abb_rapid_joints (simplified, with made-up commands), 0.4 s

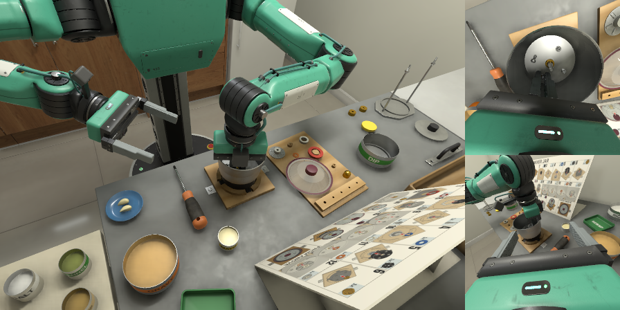R joints 122 72 -133 138 -2 -13 -88, 509 -167 182, 63 73 -26, 76 -65 0, 110. L joints 80 14 -78 90 80 -100 49, 581 -20 63, 0 0 -100, 43 90 0, 8. Torso joints 555. Base. Camera 906 -230 550, -58 35 -74, 46 89 6
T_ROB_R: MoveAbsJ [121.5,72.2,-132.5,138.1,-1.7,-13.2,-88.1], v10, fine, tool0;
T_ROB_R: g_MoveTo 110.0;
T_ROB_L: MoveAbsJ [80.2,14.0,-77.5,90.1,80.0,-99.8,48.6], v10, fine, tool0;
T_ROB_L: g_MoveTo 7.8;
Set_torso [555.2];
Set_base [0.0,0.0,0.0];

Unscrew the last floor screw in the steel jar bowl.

T_ROB_L: MoveAbsJ [80.1,13.9,-77.6,90.0,80.0,-99.8,48.2], v10, fine, tool0;
T_ROB_L: g_MoveTo 22.8;
